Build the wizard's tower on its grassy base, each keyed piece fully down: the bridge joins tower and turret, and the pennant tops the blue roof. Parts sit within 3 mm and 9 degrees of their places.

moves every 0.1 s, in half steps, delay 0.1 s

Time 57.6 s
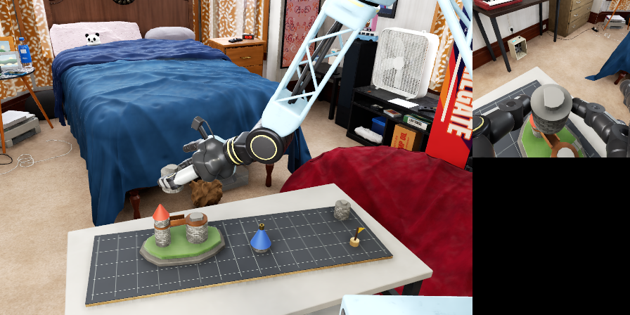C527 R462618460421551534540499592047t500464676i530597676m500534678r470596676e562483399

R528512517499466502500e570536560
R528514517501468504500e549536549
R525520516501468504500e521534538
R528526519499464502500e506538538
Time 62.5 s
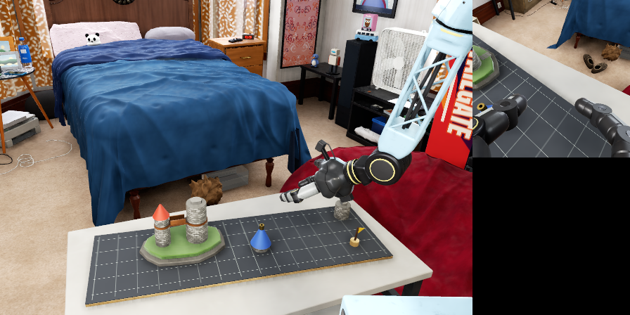C527 R543642484440559554567500574064t500456676i530625657m500542678r470625657e599492413

R591506529497538497500
R589508530496538495500
R589508530496538495500
R588510532497538497500
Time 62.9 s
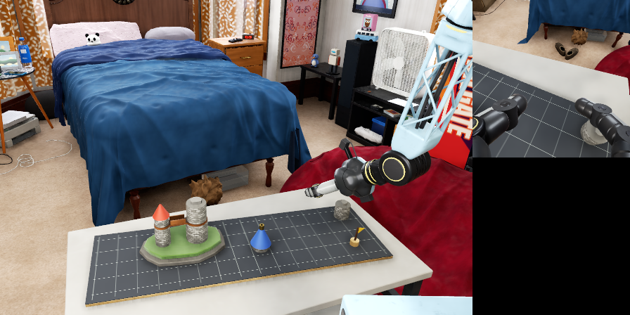C527 R563643490458561567585500553064t500456676i530625657m500542678r470625657e600490412

R586514533497538497500
R568518529498532499500e482510509
R547518520498522499500e480512512
R524512512499512498500e486508508
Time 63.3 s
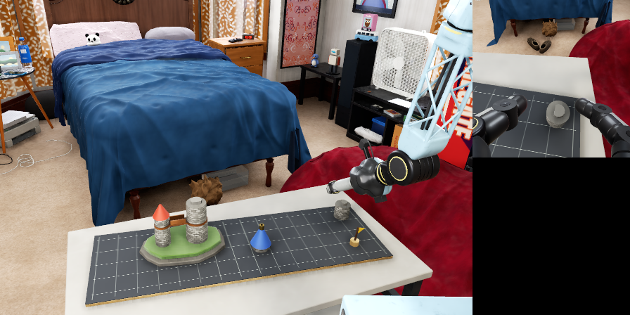C527 R579647496475563573595501532064t500456676i530625657m500542678r470625657e599491412

hold
hold
hold
hold
